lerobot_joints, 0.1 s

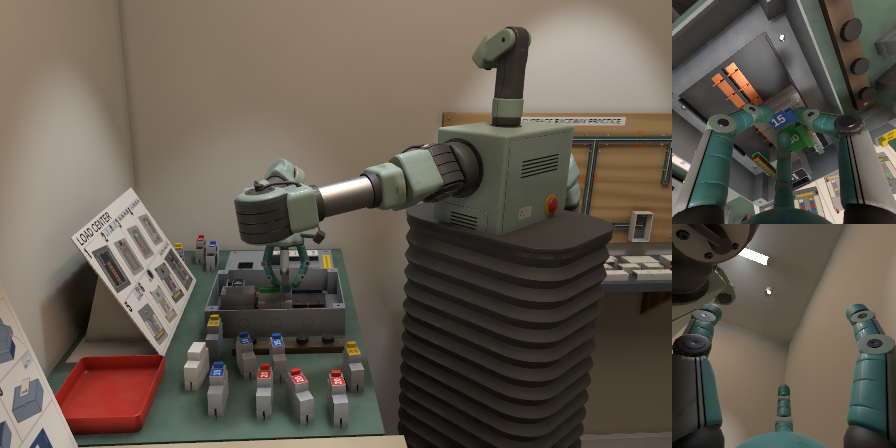R joints -19 20 -11 136 -151 -78 -24, 205 -202 345, -1 15 99, 90 -43 7, 142, tips 0 -82 147, 71 41 147, -71 41 147. L joints 55 78 -59 130 -138 122 149, 309 394 96, -10 8 -99, -77 62 13, 29, tips 0 22 146, 20 -11 146, -20 -11 146. Torso joints 388. Base. Camera -682 1128 604, 71 -64 -29, -66 -75 1
{"right_j1.pos": -19.2, "right_j2.pos": 20.4, "right_j3.pos": -10.6, "right_j4.pos": 135.9, "right_j5.pos": -150.8, "right_j6.pos": -77.5, "right_j7.pos": -24.0, "right_grip.pos": 100, "right_thumb_x.pos": 0.0, "right_thumb_y.pos": -81.9, "right_thumb_z.pos": 146.6, "right_index_x.pos": 70.8, "right_index_y.pos": 40.9, "right_index_z.pos": 146.7, "right_middle_x.pos": -70.8, "right_middle_y.pos": 40.9, "right_middle_z.pos": 146.7, "left_j1.pos": 54.7, "left_j2.pos": 78.4, "left_j3.pos": -58.8, "left_j4.pos": 130.5, "left_j5.pos": -138.1, "left_j6.pos": 122.4, "left_j7.pos": 149.2, "left_grip.pos": 20, "left_thumb_x.pos": 0.0, "left_thumb_y.pos": 22.3, "left_thumb_z.pos": 145.6, "left_index_x.pos": 19.6, "left_index_y.pos": -11.4, "left_index_z.pos": 145.7, "left_middle_x.pos": -19.6, "left_middle_y.pos": -11.3, "left_middle_z.pos": 145.5, "t1.pos": 387.5, "forward.pos": 0.0, "left.pos": 0.0, "turn_left.pos": 0.0}

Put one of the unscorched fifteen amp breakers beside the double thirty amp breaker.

{"right_j1.pos": -19.2, "right_j2.pos": 20.4, "right_j3.pos": -10.6, "right_j4.pos": 135.9, "right_j5.pos": -150.8, "right_j6.pos": -77.5, "right_j7.pos": -24.0, "right_grip.pos": 100, "right_thumb_x.pos": 0.0, "right_thumb_y.pos": -81.8, "right_thumb_z.pos": 146.7, "right_index_x.pos": 70.7, "right_index_y.pos": 40.8, "right_index_z.pos": 146.8, "right_middle_x.pos": -70.7, "right_middle_y.pos": 40.8, "right_middle_z.pos": 146.8, "left_j1.pos": 49.5, "left_j2.pos": 85.5, "left_j3.pos": -55.2, "left_j4.pos": 133.0, "left_j5.pos": -129.9, "left_j6.pos": 107.5, "left_j7.pos": 153.6, "left_grip.pos": 20, "left_thumb_x.pos": 0.0, "left_thumb_y.pos": 22.0, "left_thumb_z.pos": 145.4, "left_index_x.pos": 19.8, "left_index_y.pos": -11.4, "left_index_z.pos": 145.7, "left_middle_x.pos": -19.8, "left_middle_y.pos": -11.3, "left_middle_z.pos": 145.5, "t1.pos": 387.5, "forward.pos": -0.1, "left.pos": 0.0, "turn_left.pos": 0.0}
